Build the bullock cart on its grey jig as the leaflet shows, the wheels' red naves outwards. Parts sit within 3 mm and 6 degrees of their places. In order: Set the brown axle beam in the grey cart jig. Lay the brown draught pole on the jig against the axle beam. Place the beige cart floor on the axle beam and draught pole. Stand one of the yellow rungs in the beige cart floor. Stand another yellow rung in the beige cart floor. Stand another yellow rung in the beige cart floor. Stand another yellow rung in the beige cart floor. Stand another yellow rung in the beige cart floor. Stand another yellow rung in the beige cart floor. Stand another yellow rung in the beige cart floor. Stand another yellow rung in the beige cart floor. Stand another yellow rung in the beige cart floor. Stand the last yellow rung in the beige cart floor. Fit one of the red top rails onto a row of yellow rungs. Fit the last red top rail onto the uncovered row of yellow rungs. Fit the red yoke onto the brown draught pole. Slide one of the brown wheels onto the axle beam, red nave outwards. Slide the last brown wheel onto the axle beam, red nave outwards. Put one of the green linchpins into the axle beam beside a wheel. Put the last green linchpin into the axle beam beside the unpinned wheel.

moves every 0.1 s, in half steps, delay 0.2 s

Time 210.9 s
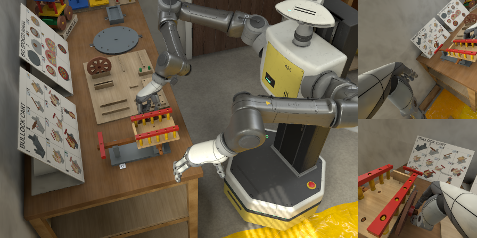C548 R461775501509594467404500473009t516533634i516568635m507547580r489543571e481721614 L506722400500600500600500495104t509510633i525388635m507387635r489387631e616684418

hold
hold
hold
hold
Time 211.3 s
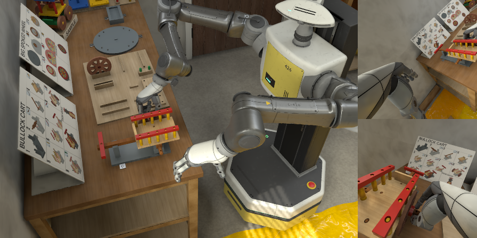C548 R461775500509594467404500473009t516533634i516568635m507547580r489543571e481721614 L506722400500600500600500495104t509510633i525388635m507387635r489387631e616684418

hold
R501500502
hold
hold
